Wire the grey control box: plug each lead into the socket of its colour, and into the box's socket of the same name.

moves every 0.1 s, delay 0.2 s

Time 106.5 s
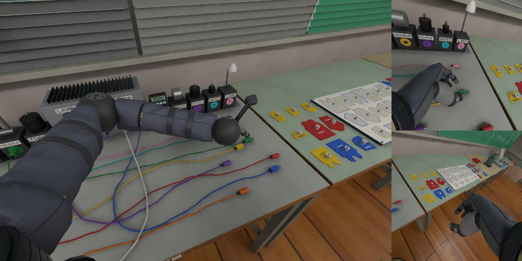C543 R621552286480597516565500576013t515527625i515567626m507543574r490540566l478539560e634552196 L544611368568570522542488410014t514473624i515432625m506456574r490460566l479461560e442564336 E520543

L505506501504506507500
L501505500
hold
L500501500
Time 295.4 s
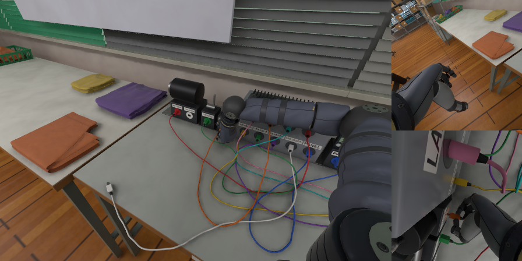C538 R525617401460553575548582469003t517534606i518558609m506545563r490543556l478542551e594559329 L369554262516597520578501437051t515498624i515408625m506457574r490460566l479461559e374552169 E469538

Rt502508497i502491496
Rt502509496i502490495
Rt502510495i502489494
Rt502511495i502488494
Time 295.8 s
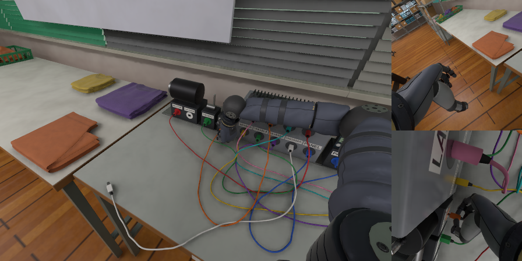C538 R526617401460553575548582469003t517534606i519558609m506545563r490543556l478542551e594559329 L369554262516597520578501437051t515498624i515408625m506457574r490460566l479461559e374552169 E469538

Ri502488493
hold
hold
hold
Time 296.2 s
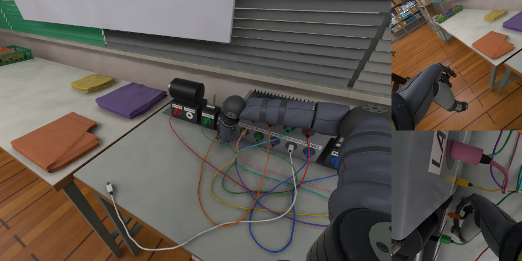C538 R526618401460553575548582468002t517534606i524558609m506545563r490543556l478542551e594559329 L369554262516597520578501437051t515498624i515408625m506457574r490460566l479461559e374552169 E469538

Rt503510495i495487492
hold
R501497503t504515492i496482488r500500501
R502497504500500501500t506523485i499475480m500500501
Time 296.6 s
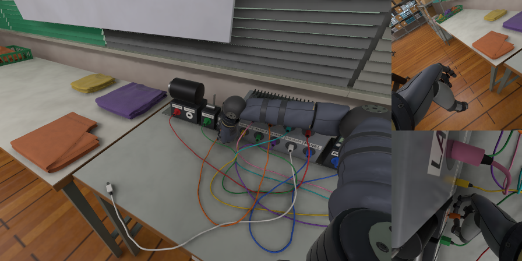C538 R526618401460553575548582468002t516535606i526558609m506545563r490543556l478542551e594559329 L369554262516597520578501437051t515498624i515408625m506457574r490460566l479461559e374552169 E469538

R503497506499501501500t507526482i502473477
R504499506t507526482i505474479m500500499
R506500507499502500500m500500499r500500499
R507500509499502501500
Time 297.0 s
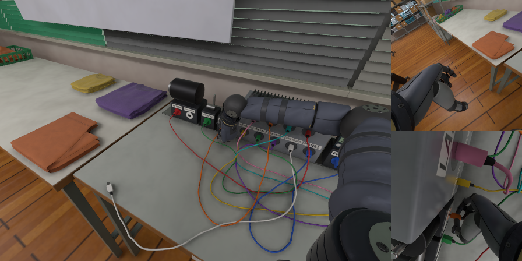C538 R526617402459553575547582467001t516535606i519558609m506545564r490543557l478542551e594559329 L369554262516597520578501437051t515498624i515408625m506457574r490460566l479461559e374552169 E469538

R507500510499502501500
R507500509498501501500e499497501
R508500510e499496501
Rt506525483
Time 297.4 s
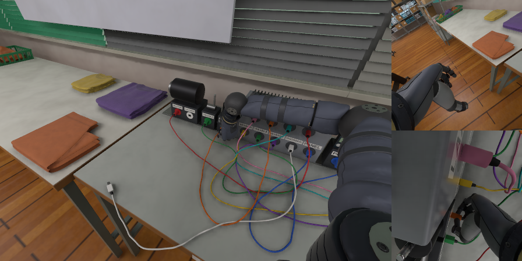C538 R527617404460554574545582465001t515536605i518558609m506545563r490543556l478542551e594559330 L369554262516597520578501437051t515498624i515408625m506457574r490460566l479461559e374552169 E469538

hold
R507501509500501500500
hold
R505500507t505516491i504482489
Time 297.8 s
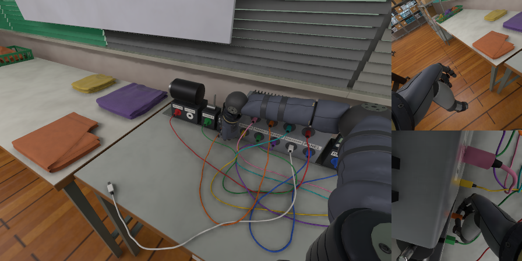C538 R528617404460555574545582464001t513536605i518559609m506545563r490543556l478542551e594558330 L369555262516597521578501437051t515498624i515408625m506457574r490460566l479461559e375552169 E469538

R502500504t501503499i501496499
R499499501t500499500i500501500
Rt501497501i500502500
Rt501496499i500502499
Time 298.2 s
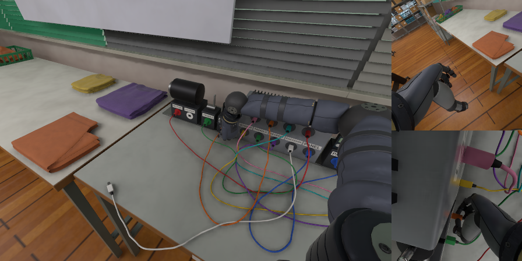C538 R527617404461555574545582464001t513536605i518559609m506545563r490543556l478542551e594558330 L369555262516597520578501437051t515498624i515408625m506457574r490460566l479461559e375552169 E469538

Rt501495501i500504499m500500502r500499501l500499501
R498500500t502497501i499504499m500499506r500497503 L500500499
Rt503499501m500498507r500498506l500498505
Rt503500500i500500499m500499507l500499504
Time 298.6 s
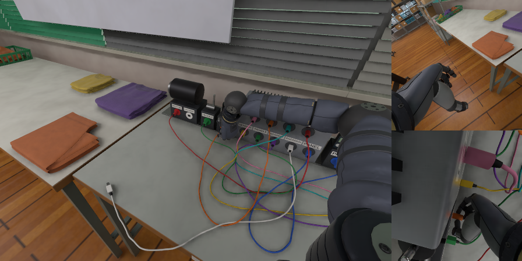C538 R527617404461555574545582464009t514531606i518564608m506545564r490542557l478541551e593558330 L369555262516597520578501437051t515498624i515408625m506457574r490460566l479461559e374552168 E469538

R503498497t502498500i500501500m500500505r500500503
R505493491i500501500r500500502l501499503
R503489484t501497500i500502500m500500502r500500502
R495487479501499499500t500498500r500500502l501499502
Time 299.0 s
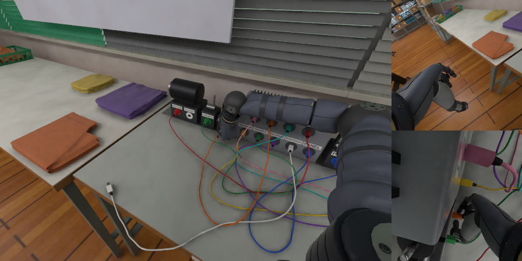C538 R527616403461555574545582464011t517529606i517566608m506543573r490540562l478540556e594558328 L369555261516597520578501437051t515498624i515408625m506457574r490460566l479461559e374552168 E469538

R485483478501497496500r500500502l500500502
R478476482502493493500r500500502
R473470486503491491500 L499500501
R469469488503490490500
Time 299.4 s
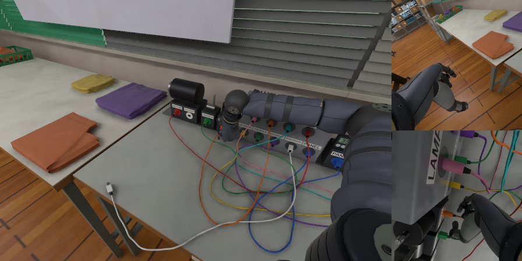C538 R525611396461555574548581465014t517527606i517567608m506543574r490540565l479538559e595557328 L369554261516597520578501437051t515498624i515408625m506457574r490460566l479461559e374552168 E469538

R467472487503491490500e474486516
R466478482502491490500
R468484478502492491500
R472489477502492491500
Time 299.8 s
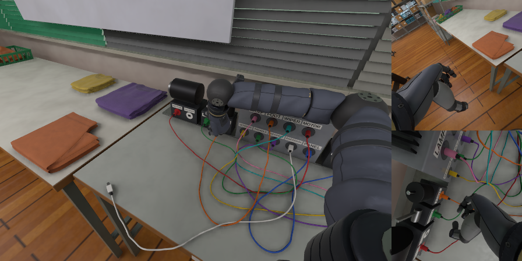C538 R510597388458558570565573478014t517527606i517567608m506543574r490540566l479539559e584551335 L369555262516597520578501437051t515498624i515408625m506457574r490460566l479461559e374552168 E469538

R480493481502493493500
R490497490
hold
hold
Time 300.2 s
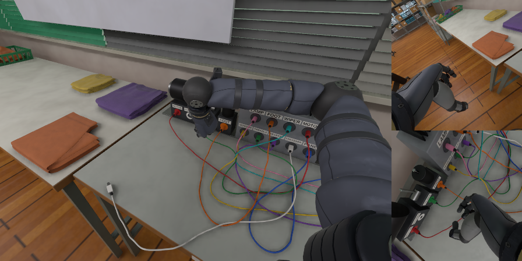C538 R500593380458561567574566487014t517527606i517567608m506543574r490540566l479539560e577549338 L369555262516597520578501437051t515498624i515408625m506457574r490460566l479461559e374552168 E469538

hold
Rt500500501i499500501
Rt501496507i498506509
Rt501483516i497520516
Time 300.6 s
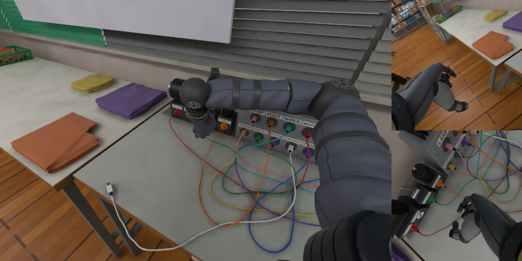C538 R500593379458561567574566487014t517527606i517567608m506543574r490540566l479539560e576549339 L369555262516597520578501437051t515498624i515408625m506457574r490460566l479461559e374552168 E469538

Rt500471516i498531514
Rt499469508i500526506
Rt498480501i501516499
Rt498490498
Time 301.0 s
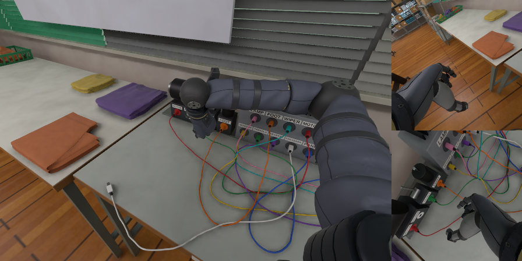C538 R500593380458561567574566487059t517498625i514600625m506543574r490540566l479539560e576549339 L369555262516597520578501437051t515498624i515408625m506457574r490460566l479461559e374552168 E469538

hold
hold
hold
hold
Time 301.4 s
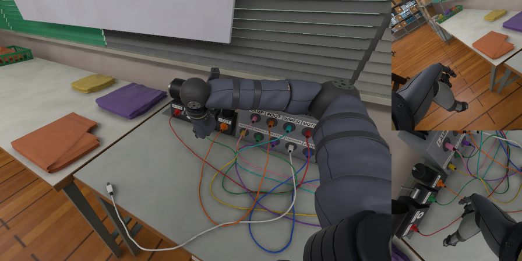C538 R500593380458561567574566487071t516488623i515606624m506543574r490540566l479539560e576549339 L369555262516597520578501437051t515498624i515408625m506457574r490460566l479461559e374552168 E469538

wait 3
R495505497501497497500t499506502i500494502
R490510493502494493500t499518502i500483502
R483511488503492491500t500517501i500484501
R477510484503491491500i500489500
R473509481503491491500t500510500i500489500e468495508
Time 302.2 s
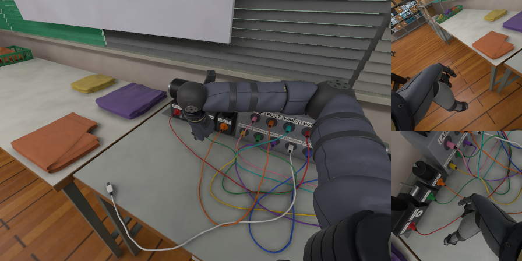C538 R497595378458562566578562492060t515495624i515598626m506543574r490540566l479539560e573549340 L369555262516597520578501437051t515498624i515408625m506457574r490460566l479461559e374552168 E469538

R471509479502492491500t500514500i500488500e464496508
R470507478502492492500t500513500i500489500e463500507
R469508478502493493500t500510500i500488500e461498505
R469508478502493493500t500508500i500494500e459491502
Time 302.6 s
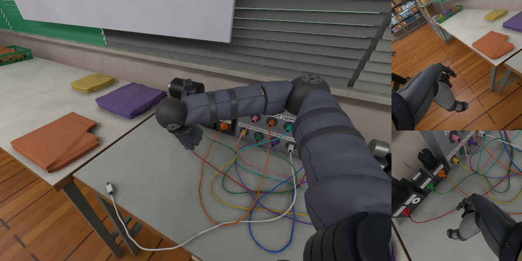C538 R487599370458565563586551504034t515513625i515580626m506543574r490540566l479539560e560548343 L369554262516597520578501437051t515498624i515408625m506457574r490460566l479461559e374552169 E469538

R469507478502493493500t500507500i500494500e458487499
R469506478502493493500t500503500i500496500e457484496
R469506478502494493500t500503499i500494499e455485493
R469506478502494494500t501514497i502484496m500500498r500500498l500501498e456484490
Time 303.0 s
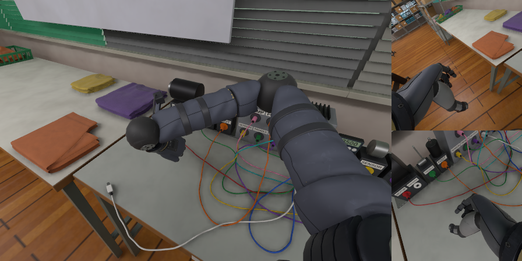C538 R473603361459568561590541516017t515525625i515570626m506543574r490540566l479539560e542545344 L369554262516597520578501437051t515498624i515408625m506457574r490460566l479461559e374552168 E469538

R469507478502494494500t500501500i499500500m500500501r499500500l500501500e457489488
R470507479501494493500t500497501i499505501r500500501e458497487
R470507479501493493500
R469506478502493493500
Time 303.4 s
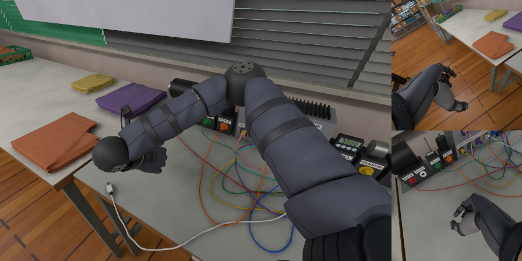C538 R460606351460570559592531525003t515533623i516559624m506543573r490540565l478539558e523539340 L369554262516597520578501437051t515498624i515408625m506457574r490460566l479461559e374552169 E469538

R469507478502492493500i500501500
R470508478502492492500l501499500
R471508479503492492500e467513482
R474508481503491491500e473519485
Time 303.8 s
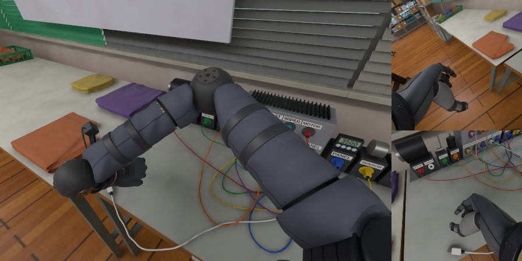C538 R445609340462573557591519537013t515527624i515566625m506543575r490540566l478540559e502542331 L369554262516597520578501437051t515498624i515408625m506457574r490460566l479461559e374552169 E469538

R478508485502491491500e478521487
R484508489502492492500e484520490
R490508493502493494500e490519494
R495507497502496497500e496516498
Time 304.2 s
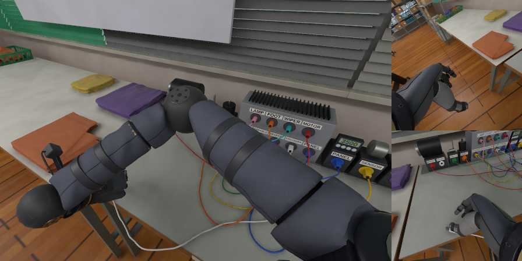C538 R435613334465576555588506547013t515527624i515566625m506543575r490540566l479539559e494548327 L369555262516597520578501437051t515498624i515408625m506457574r490460566l479461559e374552169 E469538

R499505499501498499500e499512500
R500503500e502509502
Re502508502
R501501500
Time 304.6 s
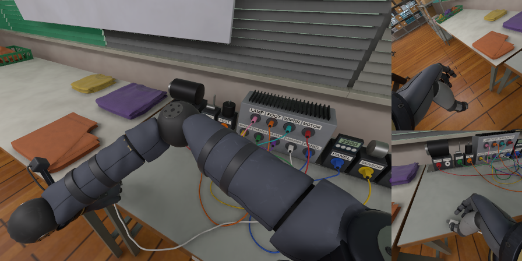C538 R432616331466576555585500553013t515527624i515566625m506543575r490540566l479539559e491555325 L369555262516597520578501437051t515498624i515408625m506457574r490460566l479461559e374552168 E469538

hold
hold
hold
R500506500e502509501
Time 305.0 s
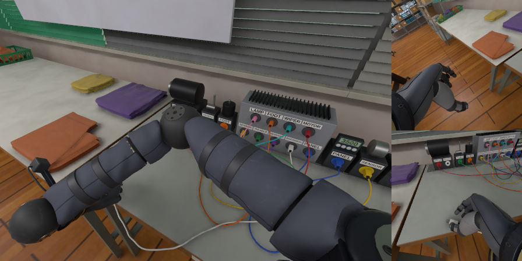C538 R432616331466576555585500553013t515527624i515566625m506543575r490540566l479539559e492557326 L369554262516597520578501437051t515498624i515408625m506457574r490460566l479461559e374552169 E469538

R501513500e502520501
R501515500e503521501
R501513500e502516500
R500509500e502511500
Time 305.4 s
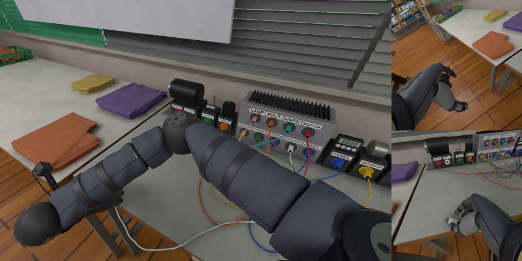C538 R432620331466577554585500553013t515527624i515566625m506543575r490540566l479539559e492561326 L369554262516597520578501437051t515498624i515408625m506457574r490460566l479461559e374552168 E469538

R500507499e502509500
R500504499
hold
hold
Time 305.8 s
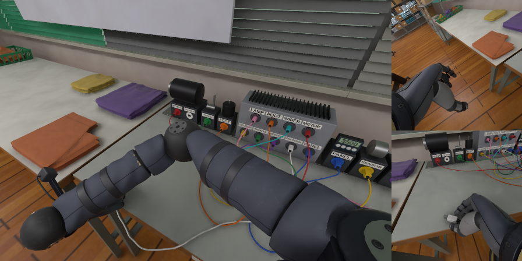C538 R432624331466577554585500553013t515527624i515566625m506543575r490540566l479539559e493567326 L369554262516597520578501437051t515498624i515408625m506457574r490460566l479461559e374552169 E469538

Rt500505500i500496500
hold
Rt499505500i500495500
Rt500505500i501495500
Rt500505500i501495500
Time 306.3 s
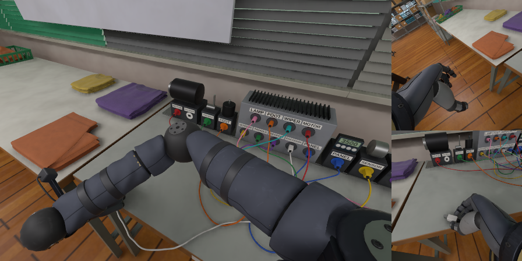C538 R432624331466576555585500553007t515531625i515563625m506543575r490540566l479539559e493567326 L369555262516597520578501437051t515498624i515408625m506457574r490460566l479461559e374552169 E469538

Rt500501500i500499500
Rt500506498i501495498m500500499r500500499
Rt501511496i502489496m500500497r500500497l500500498
Rt501515495i502486495
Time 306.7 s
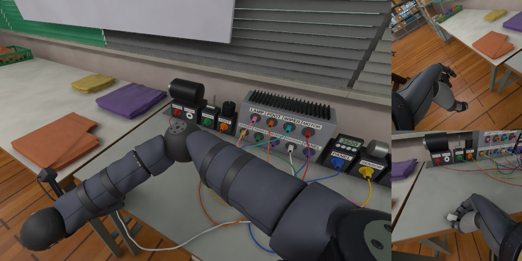C538 R432624331466576555585500553004t515533625i516561626m506543575r490540566l479539559e493567326 L369555262516597520578501437051t515498624i515408625m506457574r490460566l479461559e374552169 E469538

Rt501509497i501491497m500500497r500500497l501500497
R501500500t500505498i500495498m500500497r500500497
Rm500500497l501500497
Rm500500497r500500497
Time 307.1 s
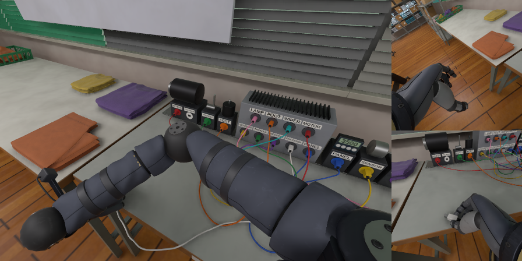C538 R432624331466576555585500553003t515534624i516560625m507543571r491540562l480539556e493567326 L369555262516597520578501437051t515498624i515408625m506457574r490460566l479461559e374552169 E469538

R500499501m500500497l500501498
R502495502500502503500
R504490505499504507500m500501498r499501499
R507488509499505511500e514489512
R510489512500507515500l500501499e517484514
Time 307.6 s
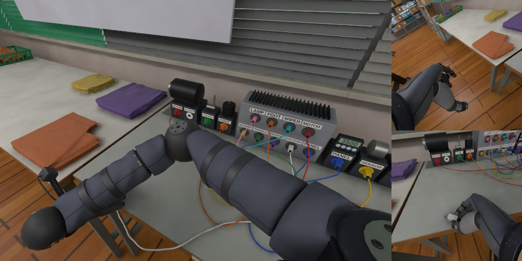C538 R433623332465576555585501552003t515534624i516560625m507544567r491540560l479540554e494567326 L369555262516597520578501437051t515498624i515408625m506457574r490460566l479461559e374552169 E469538

R513490516499508516500e520484515
R515490520499508516500m500500499r500501499e524484516
R517491524499508516500e529489517
R519492526499509517500e532494517
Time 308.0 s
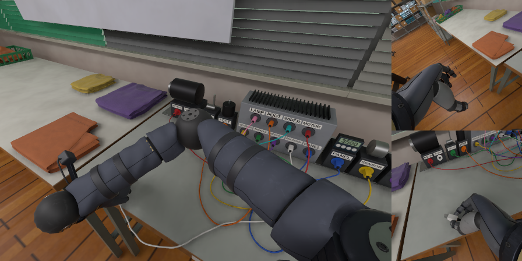C538 R436618337456569558588520544004t515534624i516560625m507545566r490541559l479541553e501562332 L369554262516597520578501437051t515498624i515408625m506457574r490460566l479461559e374552169 E469538

R521492529499509517500e535493517
R522491531499508516500e536487514
R523492533499508516500e539489513
R524494534499508516500e541497511
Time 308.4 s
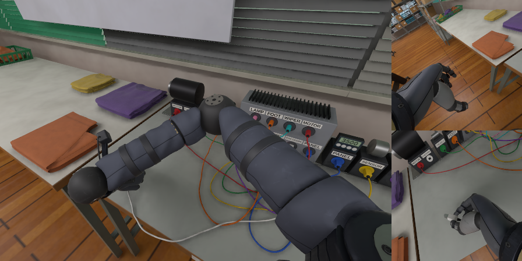C538 R444613348448557563585542532004t515534624i516560625m507545565r490541558l479541553e514557339 L369554262516597520578500437051t515498624i515408625m506457574r490460566l479461559e374552169 E469538

R525496536500508516500e543503509
R525496537500508517500e545504507
R525496538499508517500e544505505
R526497538499508516500e542504502
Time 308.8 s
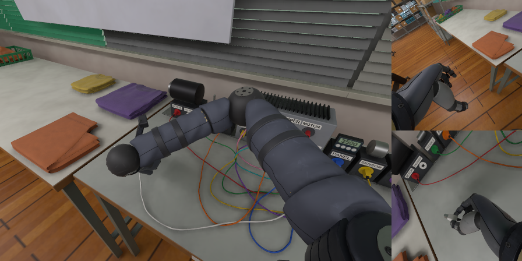C538 R454610363443544569576562522004t515534624i516560625m507545565r490541558l479541553e532555344 L369554262516597520578501437051t515498624i515408625m506457574r490460566l479461559e374552169 E469538

R527500537499508516500
R525499537500508516500
R524500536500508516500
R523502535499508517500
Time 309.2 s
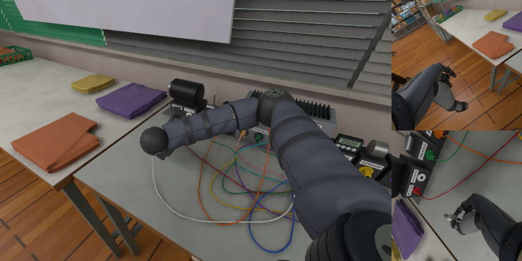C538 R465609380443531576560579513003t515534624i516560625m507545565r490541558l479541553e550558345 L369555262516597520578501437051t515498624i515408625m506457574r490460566l479461559e374552168 E469538

R523503534499508517500t502505499r500501500
R522504532500508516500
R519506529500508516500e518506495
R517507527499508516500
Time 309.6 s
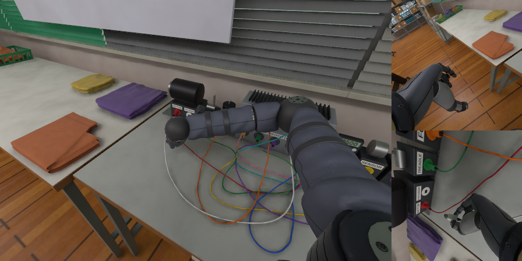C538 R475609396447518583539592506004t515534624i516560625m507545565r490542558l479541553e563562343 L369555262516597520578501437051t515498624i515408625m506457574r490460566l479461559e374552168 E469538

R515508525499508516500
R513510522499507516500t500506499
R511511518500506514500t500507498i501494498
R509510514500505510500t500506499i501494499
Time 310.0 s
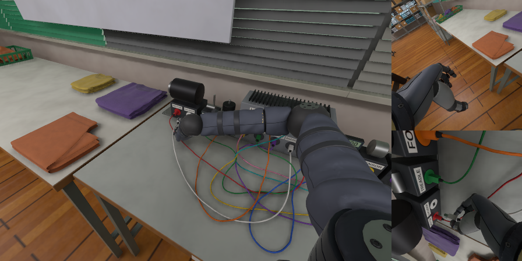C538 R484612409455505589514599501004t516534624i516560625m507545565r490542558l479541553e571566340 L369554262516597520578501437051t515498624i515408625m506457574r490460566l479461559e374552169 E469538

R506507509t500506498
R503502505
R502500502500500500500i501493498
hold
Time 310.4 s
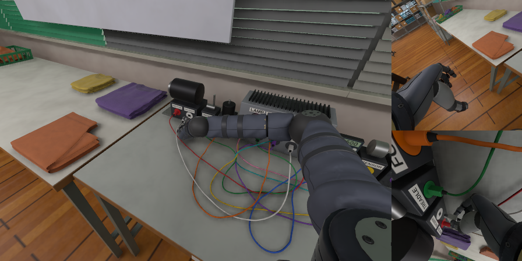C538 R487615415460501592502600500003t515534624i516560625m507545565r490542558l479541553e572569339 L369554262516597520578501437051t515498624i515408625m506457574r490460566l479461559e374552168 E469538

R501500501
hold
hold
hold
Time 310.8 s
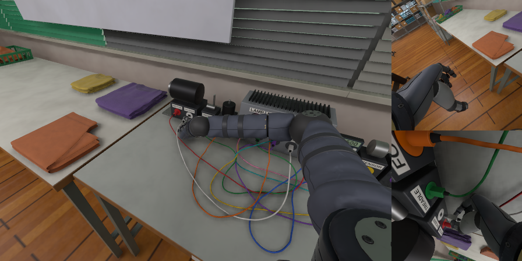C538 R488615415460500592502600500003t515534624i516560625m507545565r490542558l479541553e572569339 L369554262516597520578501437051t515498624i515408625m506457574r490460566l479461559e374552169 E469538

R500499502498502500500
R500500505496503500500
R501500505497503500500
R502500504
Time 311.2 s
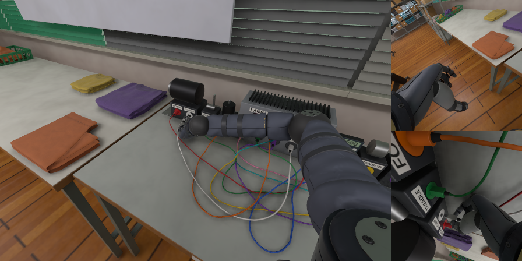C538 R488615416462502592502600498003t515534624i516560625m507545565r490542558l479541553e571569340 L369554262516597520578501437051t515498624i515408625m506457574r490460566l479461559e374552169 E469538

R502499504
R502499504
R502500503
R502500503
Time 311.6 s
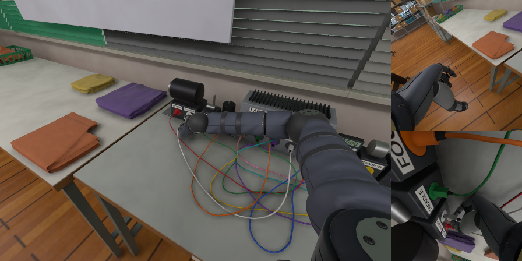C538 R489616418464504593502600496003t515534624i516560625m507545565r490542558l479541553e570568340 L369554262516597520578501437051t515498624i515408625m506457574r490460566l479461559e374552169 E469538

hold
R502500502t501507498
Rt501508498i501491497m500500499r500500499
Rt501510498i501490497r500501498l500501499
Rt502511497i502488496m500500498
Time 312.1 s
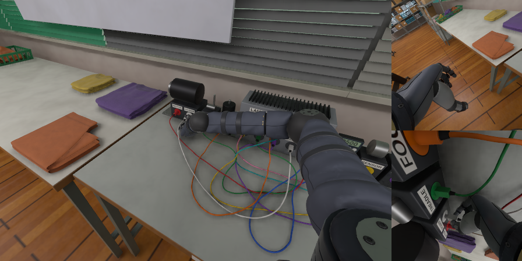C538 R489616419464504593502600496003t515534624i516560625m507545565r490542558l479541553e571568340 L369554262516597520578501437051t515498624i515408625m506457574r490460566l479461559e374552169 E469538

Rt502513496i502487496l500501499
Rt502514495i502486495
hold
Rt502517494i503482493
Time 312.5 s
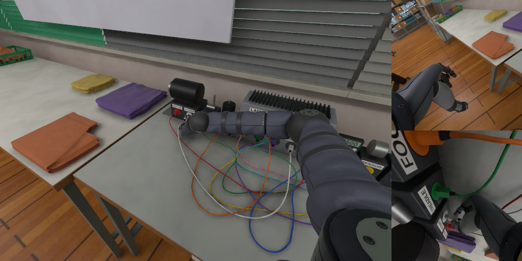C538 R489616419464504593502600496002t514535624i516560625m507545563r490543557l478542551e571568340 L369554262516597520578501437051t515498624i515408625m506457574r490460566l479461559e374552169 E469538

R502499503499500500500t504529487i505471486m500500501l500499500
R504498505498500501500t506536482i508464480
R505497507498500502500
R506497508498501502500t506535482m500500499
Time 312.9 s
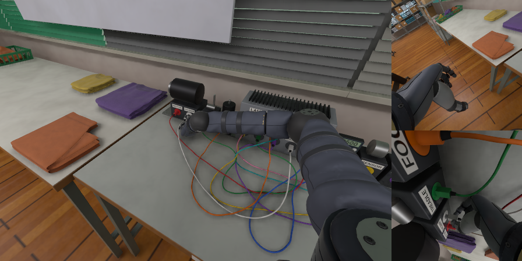C538 R489616419463505593501600495001t514536624i516560625m507545563r490543557l478541551e571568340 L369554262516597520578501437051t515498624i515408625m506457574r490460566l479461559e374552169 E469538

R506498508498501501500i508463479l500501500
R507497509498501501500t507535481
R508496511498501501500
R508497512498501501500
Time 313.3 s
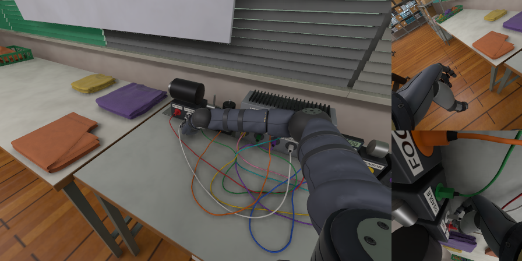C538 R490615421463508593499600491000t512537623i516560625m507545563r490543556l478542551e572568340 L369554262516597520578501437051t515498624i515408625m506457574r490460566l479461559e374552169 E469538

R508497511
hold
hold
R502499504t508533483i508462479
